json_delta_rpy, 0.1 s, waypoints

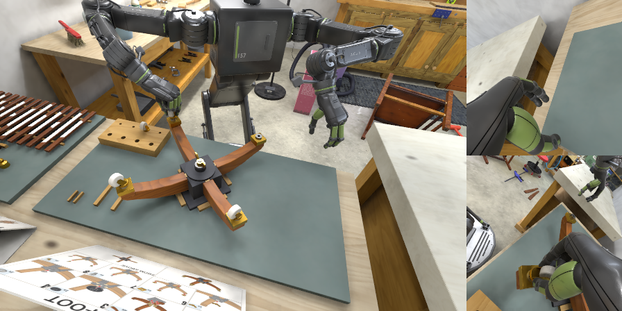R 268 -343 935, 2 5 -100, 27 96 6, 7, tips 16 31 124, 16 61 126, 7 45 63, -10 43 56, -22 42 51. L 501 100 943, 0 1 -100, -97 -26 0, 56, tips 15 -12 125, 24 -82 125, 7 -83 125, -10 -40 66, -21 -39 59. Base. Camera 922 -345 1385, -65 24 -72, 28 96 7

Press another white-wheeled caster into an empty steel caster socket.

{"right": {"position": {"x": -0.6, "y": 0.8, "z": 1.8}, "rotation": {"roll": -0.1, "pitch": 0.2, "yaw": 0.1}, "grip": 0.00, "thumb": {"thumb_x": 1.9, "thumb_y": 19.9, "thumb_z": -7.0}, "index": {"index_x": 2.8, "index_y": -20.2, "index_z": -7.9}, "middle": {"middle_x": 0.0, "middle_y": -0.5, "middle_z": 0.4}, "ring": {"ring_x": -0.3, "ring_y": -0.6, "ring_z": 0.2}, "little": {"little_x": 0.5, "little_y": -0.4, "little_z": 0.2}}, "left": {"position": {"x": -0.6, "y": 0.9, "z": 0.3}, "thumb": {"thumb_x": 0.0, "thumb_y": -0.1, "thumb_z": 0.0}, "index": {"index_x": -0.1, "index_y": -0.8, "index_z": 0.0}, "middle": {"middle_x": 0.0, "middle_y": -0.1, "middle_z": 0.0}, "ring": {"ring_x": -0.1, "ring_y": -0.8, "ring_z": -1.0}, "little": {"little_x": -0.3, "little_y": 0.0, "little_z": -0.6}}, "base": {"forward": 0.1, "left": -0.3, "turn_left": 0.0}}
